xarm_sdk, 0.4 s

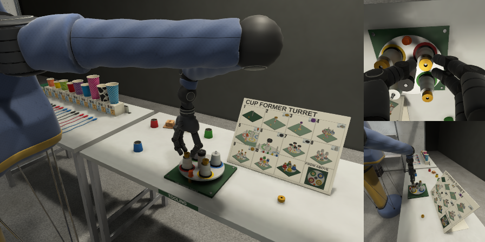R 572 -395 127, 0 0 -100, 11 99 0, 30, tips 0 -27 176, 15 26 178, -15 26 178. Base. Camera -248 -944 710, 75 53 -40, 57 -82 -2
arm.set_servo_cartesian([571.9, -395.1, 127.1, 179.9, 0.1, 173.6])
arm.set_gripper_position(168)
arm.move_thumb(0.0, -26.8, 176.1)
arm.move_index(15.2, 25.8, 177.7)
arm.move_middle(-15.2, 25.6, 178.0)
base.move(0.0, 0.0, 0.0)

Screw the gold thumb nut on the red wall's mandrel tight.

arm.set_servo_cartesian([574.0, -394.8, 127.2, 180.2, 0.2, 218.3])
arm.set_gripper_position(166)
arm.move_thumb(0.0, -27.0, 176.1)
arm.move_index(15.2, 26.1, 177.7)
arm.move_middle(-15.2, 25.2, 177.9)
